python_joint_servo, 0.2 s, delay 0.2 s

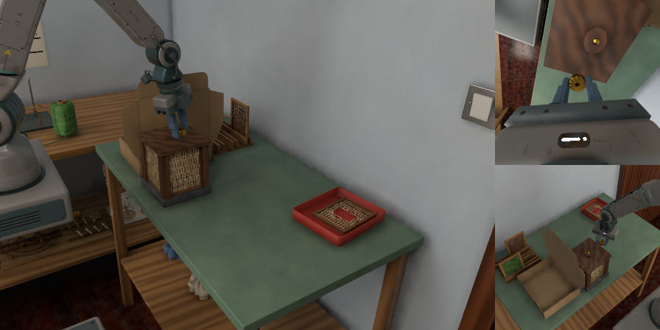R joints 21 19 20 123 -13 31 -110, 500 -30 234, 16 -1 -99, 87 47 14, 31. Torso joints 599. Base. Camera 24 -1081 720, 50 74 -46, 84 -55 3
arm.servo_j([0.373, 0.328, 0.351, 2.138, -0.223, 0.541, -1.925])
arm.gripper.move(0.031)
torso.move(0.599)
base.move(0.000, 0.000, 0.000)

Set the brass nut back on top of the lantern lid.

arm.servo_j([0.328, 0.377, 0.453, 1.995, -0.222, 0.787, -2.072])
arm.gripper.move(0.021)
